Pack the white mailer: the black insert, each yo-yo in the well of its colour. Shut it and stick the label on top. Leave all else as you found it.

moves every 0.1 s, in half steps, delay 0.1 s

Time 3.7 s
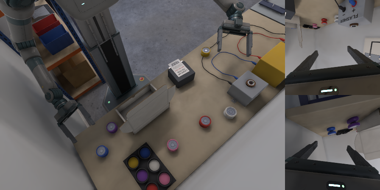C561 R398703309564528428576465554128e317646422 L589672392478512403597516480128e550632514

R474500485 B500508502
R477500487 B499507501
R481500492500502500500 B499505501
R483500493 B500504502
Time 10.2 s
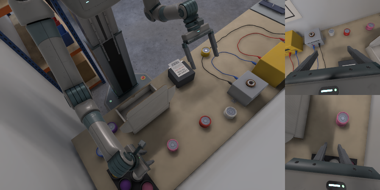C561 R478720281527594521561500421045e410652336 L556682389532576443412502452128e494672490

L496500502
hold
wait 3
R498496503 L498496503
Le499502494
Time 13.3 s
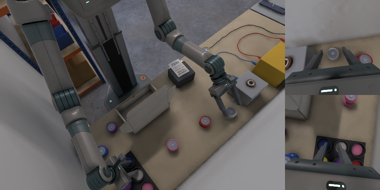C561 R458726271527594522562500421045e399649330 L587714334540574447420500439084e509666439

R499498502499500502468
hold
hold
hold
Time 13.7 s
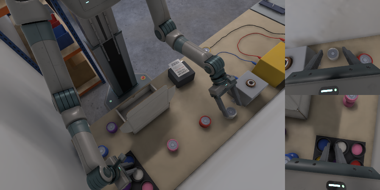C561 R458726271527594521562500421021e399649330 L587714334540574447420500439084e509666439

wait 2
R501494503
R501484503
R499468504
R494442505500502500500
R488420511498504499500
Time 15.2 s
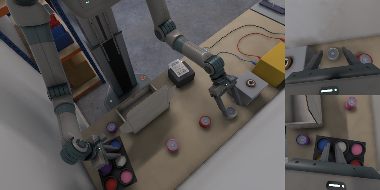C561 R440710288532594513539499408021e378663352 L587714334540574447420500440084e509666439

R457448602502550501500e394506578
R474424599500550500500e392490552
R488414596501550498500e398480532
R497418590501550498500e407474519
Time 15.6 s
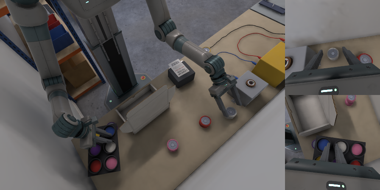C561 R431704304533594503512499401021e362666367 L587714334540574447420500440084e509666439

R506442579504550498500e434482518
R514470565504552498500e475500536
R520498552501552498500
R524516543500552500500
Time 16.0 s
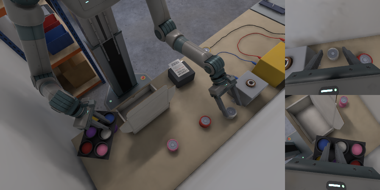C561 R431694316534594494484500401021e350663372 L587714334541574447420500439084e509666439

R525526538500552500500
R524528536500552500500
R524530536500552500500
R525528534500552500500
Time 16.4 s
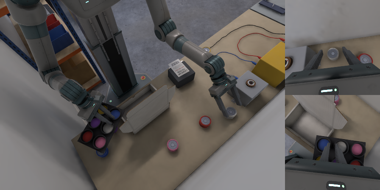C561 R435697323531594486457501410021e356668384 L587714334540574447420500439084e509666439

R537526538499548502500
R552522540499544502500
R581514545499536502500
R606506548500528500500e630516564
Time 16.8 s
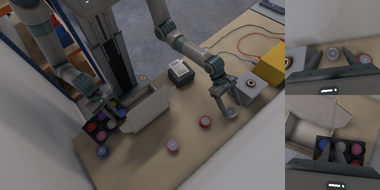C561 R440702328526594478434500425021e366671397 L587714334540574447420500439084e509666439

R622500549500522500500e641510560
R624498548500518500500
R603500541498514499500
R576504530498510499500
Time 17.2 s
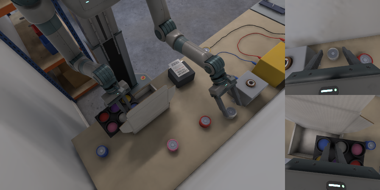C561 R458703336522594474424500435021e386673407 L587714334540574447420500439084e509666439

R544506518
R519508508
hold
R501502503
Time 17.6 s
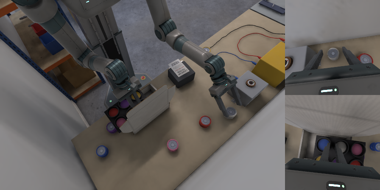C561 R468704339521594473421500439021e395673410 L587714334540574447420500439084e509666439

hold
hold
hold
hold
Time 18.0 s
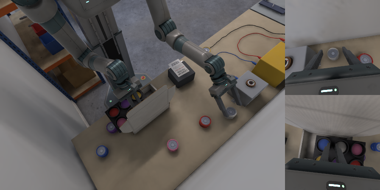C561 R468705340521594473421500439021e395673411 L587714334540574447420500439084e509666439

hold
hold
L497496501
hold
R497498501500502500500
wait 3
R508498506
R520500513
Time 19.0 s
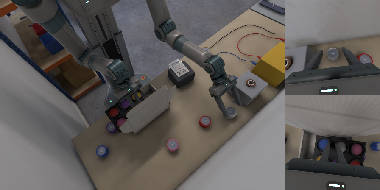C561 R468705339521594473420500439021e395673411 L587714334540574447420500439084e509666439

R541500525e524498500 L500504500
R557502537e523500487 L500512500
R566504538e527500485 L500524500
R562508533e531498487 L500534500
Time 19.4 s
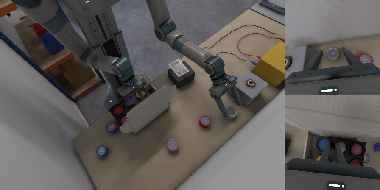C561 R475705343521594472420500440021e398673411 L587715334540574447420500439084e509666438

R550510519e525498485 L498532499
R535512509e515500478 L498526499
R521518502e501502470 L497514501
R511522495e493504468 L497506501500500500465
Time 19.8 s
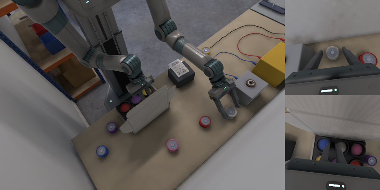C561 R483707346521594472420500440021e401672409 L587721334540574447420500439084e509666438

R505530496e490504476
R501538498
R497550501 L499498502
R499560502 L499496502
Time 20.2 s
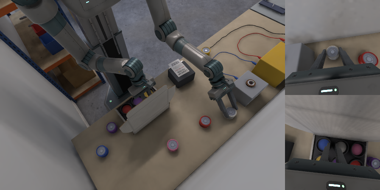C561 R484713346521594473420500439021e399673405 L587721333540574447420500439055e509666438

R497562501 L499486502500500500494
R497558501 L499470502
R497542501 L492446504500498500500
R497528501 L482426509
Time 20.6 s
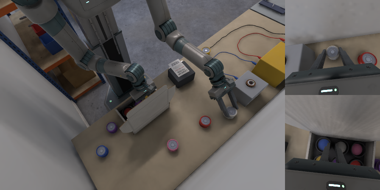C561 R484723346521594473420500439021e397673406 L587719334540574447420500439055e509666438

L457420524500496500500
R497506501500500500513 L431426540500494500500
L405438554501492498500
L390448563499492497500
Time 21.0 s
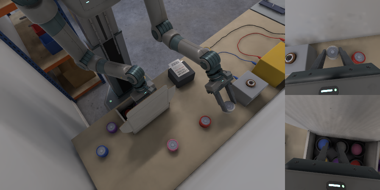C561 R484725346521594473420500439034e396673406 L580707338541575448422500438055e504668440

R499498502 L379452568498492499500
R499496502 L377456571500492500500
R499488502 L376456573500490500500
R499474502 L376458573500490500500e404508563
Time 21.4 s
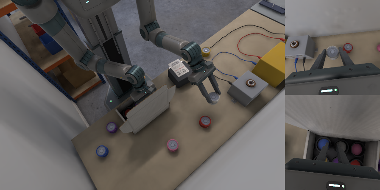C561 R484725346521594473420500439034e397673406 L561700348544574449425500434055e487672449

R500448500 L376460575500486500500e408504571
R497422501 L379466582500482500500e425502582
R492402497 L383474590500476500500e429498587
R480398494498502499540 L389482596500472500500e431494591
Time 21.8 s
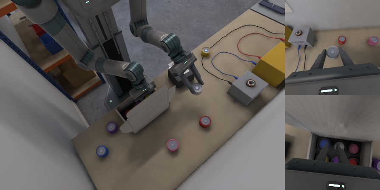C561 R484717346521594473421500439034e398673406 L542694360548574453430500428055e472673459

R455416484493502496540 L390488597500468500500e435490591
R428444475488504492540 L390494590500470500500e428484581
R398474465485506490512 L389498560500478500500e448486562
R381492458481508489500 L387504520500490500500e458488537
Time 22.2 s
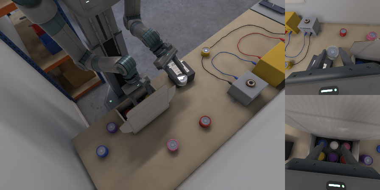C561 R476704343523592469420500440079e395673405 L525692375555574462443500418055e461671474

R370502453479510488500 L387510471500506500500e493498507
R368506452477510487500 L387516435500518500500e512504482
R368506452477510487500 L385520412500526500500e522508464
R368506452477510487500 L387520404499528502500e535510452
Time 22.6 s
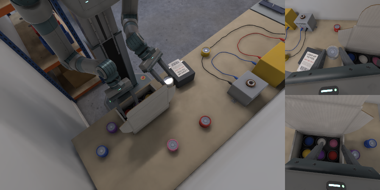C561 R456705335527586458417500445079e374672408 L507694370555574461441501419055e457670477

R368506452478508485500 L386520401499530502500e529508443
R373508452478508485500 L386520401499530502500e537506435
R391518455482508488500 L388522402499530502500e541504429
R414528459484506492500 L395520409499528502500e555504423
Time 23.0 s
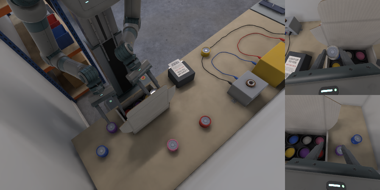C561 R436707327532579447414500449079e350666412 L489698354548574453429501429055e461672468

R448536467489504495500 L417522427501522503500e547502435
R475538476 L443522449501518503500
R492530487 L467516470
R496520495 L482510488
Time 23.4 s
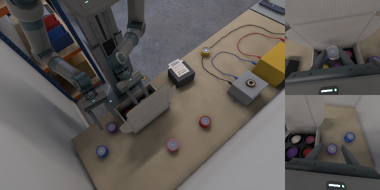C561 R427712321533575442413500450079e340661414 L476701342542574448421500438055e468672458

L492504497
R499502502
hold
hold
hold
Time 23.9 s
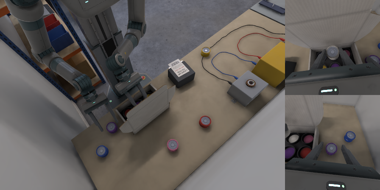C561 R427714321533575442413500451079e340661414 L475702341540574447420500439055e469672457

hold
R502498504 L502498504
L504500505
hold
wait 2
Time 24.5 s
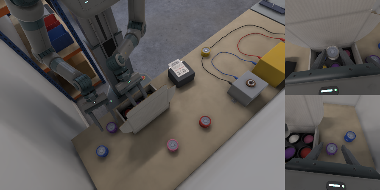C561 R427714321533575442413500451079e340661414 L475703341540575447420500439055e469672457

hold
L503506499
L505516496
L507534493500498500500
L508550491
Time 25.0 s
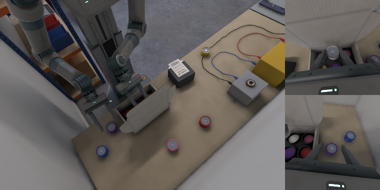C561 R427714321533575442413500451079e340661414 L476704341540574447420500439055e469672457

R502504501 L506560492
R502512501 L503562495
R502526501 L503556499e512502501
R502534501 L502546501
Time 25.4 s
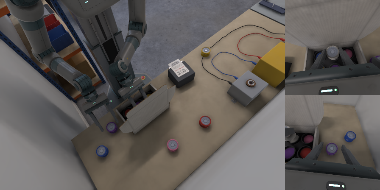C561 R427715321533575442413500451079e340661414 L477712339541575447421500439055e470672456

R502534501 L501532503
R502526501 L501520503
R502516501 L501510503
hold
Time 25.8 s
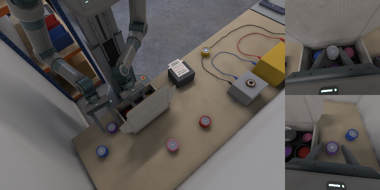C561 R428720321533575442413500451079e342662415 L477719339541575447421500439055e471672457

hold
hold
R501498503498500499471 L501500503500500500511
hold
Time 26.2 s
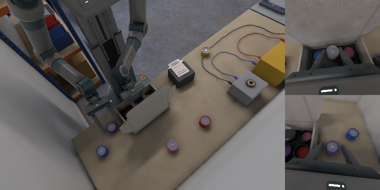C561 R428722321533575442413500451079e342662415 L477719339541574447421500439055e471672457

hold
hold
hold
R501498503500500500493 L501496503
R501496503500500500504 L501492503
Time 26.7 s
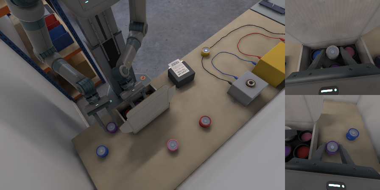C561 R428722321533574442413500451055e342662415 L477720339541575447421500439066e471672457

R501486503 L501484503
R502470501 L501470503
R506442502 L501446503
R514418500 L502422504
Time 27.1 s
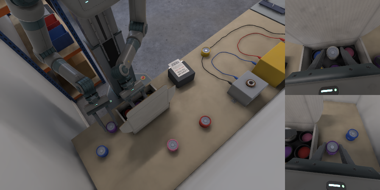C561 R428719321533574442413500451055e342662415 L477717339541575447421500439066e471672457

R536400498500496500500 L513408513e504500501
R557396498500492500500 L528408526500502500500
R577410511500490500500e545526458 L556428550500506500500
R588434531500490500500e561528478 L581454570502510501500
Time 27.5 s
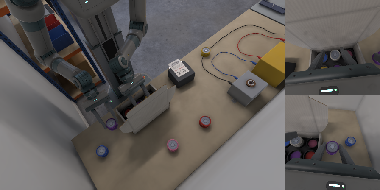C561 R433704320535574443414500449055e343663412 L479703341540575447420500439066e471672457

R593466563500490500500e565524518 L599476586502512501500
R592492589500492500500e565516554 L608486597503512499500
R588508608500492500500e561508578 L610490601503514499500
R586512619498492499500e557500587 L611492600503514499500
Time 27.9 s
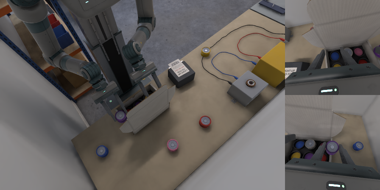C561 R448699330537575445417500445055e353667412 L494699355536576446417500445066e483674469

R583508619498490499500 L611492600504514501500
R578504613500490500500 L612494598503512502500
R564502592500490500500 L611494593503514502500
R546506568 L610496580502514501519e625446597
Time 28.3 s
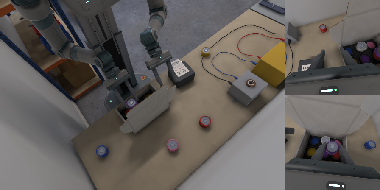C561 R461701348540574446420500441055e362667426 L512699370531577444413500451066e501671486

R526508540 L604502542503518499500
R511508520501498498500 L596510498504520501500
L589518447504524501500
L587522411504526501500
